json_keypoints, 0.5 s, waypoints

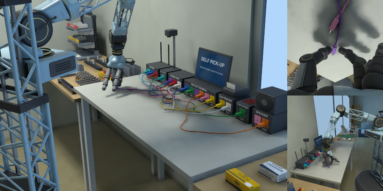R 740 131 34, -1 6 -100, -97 -26 0, 20, tips 0 -23 176, 30 125 157, 0 20 178, -30 122 159. Base. Camera -932 -1194 705, 78 53 -33, 55 -83 -4
{"arm": {"points": [741.2, 123.7, 153.7, 759.1, 136.3, 34.0, 720.1, 125.8, 33.9], "thumb": [0.0, -23.2, 175.9], "index": [30.3, 125.0, 156.7], "middle": [0.0, 20.5, 178.0], "ring": [-30.3, 122.2, 159.2]}, "base": [0.0, 0.0, 0.000]}

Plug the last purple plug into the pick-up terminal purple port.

{"arm": {"points": [741.0, 123.8, 141.0, 757.5, 135.9, 21.4, 721.7, 126.2, 21.2], "thumb": [0.0, -19.6, 175.5], "index": [30.3, 124.9, 156.7], "middle": [0.0, 17.5, 177.9], "ring": [-30.3, 124.2, 157.2]}, "base": [0.3, 0.0, 0.000]}
